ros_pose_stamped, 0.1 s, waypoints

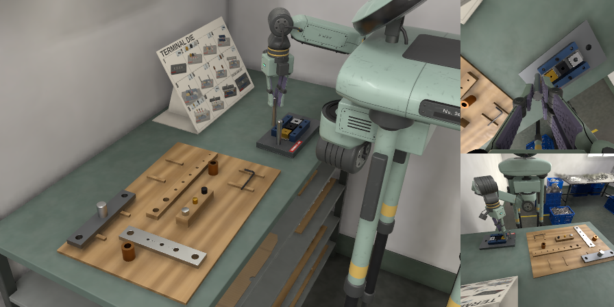R 513 -182 1008, 0 1 -100, -63 -78 -1, 14. Base. Camera -77 1091 1707, 43 -72 -54, -86 -51 1
pose: {position: {x: 0.5128, y: -0.1818, z: 1.0076}, orientation: {x: -0.943, y: 0.333, z: 0.001, w: 0.005}}
gripper: {position: 0.0141}
base: {forward: 0.0000, left: 0.0000, turn_left: 0.000}

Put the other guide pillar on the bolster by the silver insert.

pose: {position: {x: 0.5007, y: -0.2378, z: 1.0086}, orientation: {x: -0.938, y: 0.346, z: -0.001, w: 0.000}}
gripper: {position: 0.0065}
base: {forward: -0.0005, left: 0.0000, turn_left: 0.000}
